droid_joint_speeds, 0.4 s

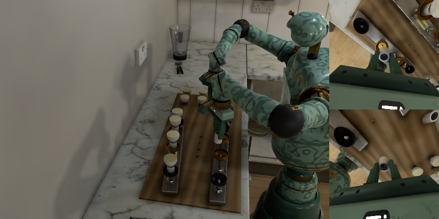R joints 117 26 -109 107 133 -91 38, 433 -90 1065, 1 -1 -100, 90 -44 1, 28. L joints 133 60 -116 121 141 -104 120, 390 272 1119, 0 -1 -100, 52 -86 1, 28. Torso joints 358. Base. Camera 373 1304 1821, 18 -84 -51, -98 -20 -1

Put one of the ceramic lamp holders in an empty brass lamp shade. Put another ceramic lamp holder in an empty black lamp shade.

[0.06, -0.52, 0.20, -0.10, 0.18, -0.04, 0.01, 0.84, 0.03, 0.04, -0.03, 0.15, -0.04, 0.06, 0.20, 1.00, 0.000, 0.000, 0.000, 0.000]
